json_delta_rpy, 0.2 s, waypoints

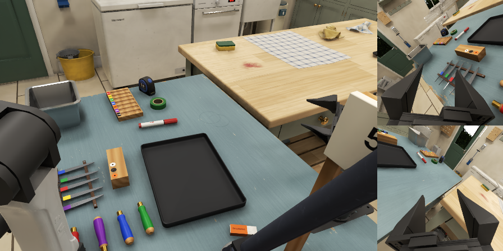R 298 -367 131, 76 61 -21, 58 -51 64, 75. L 280 350 124, 87 -47 -17, -45 -58 -68, 75. Camera -200 202 568, 75 -29 -60, -34 -94 3

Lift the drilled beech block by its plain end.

{"right": {"position": {"x": 9.3, "y": 14.1, "z": 15.7}, "rotation": {"roll": -3.5, "pitch": -3.6, "yaw": 5.4}}, "left": {"position": {"x": 5.0, "y": -11.1, "z": 13.8}, "rotation": {"roll": 6.6, "pitch": 0.0, "yaw": -4.2}}}
